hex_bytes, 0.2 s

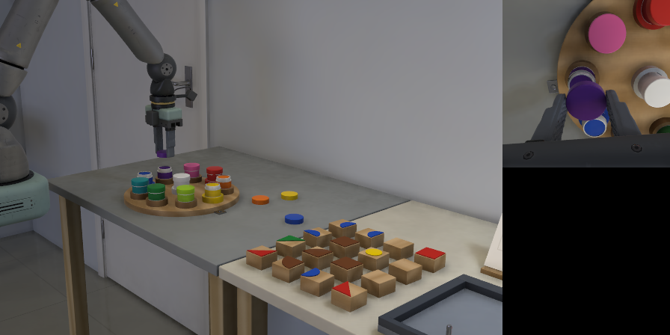R -233 418 1708, 0 100 0, 65 0 -76, 43. Camera 522, 0 26 97, 100 0 0

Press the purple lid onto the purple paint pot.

8147C1801800800800B54
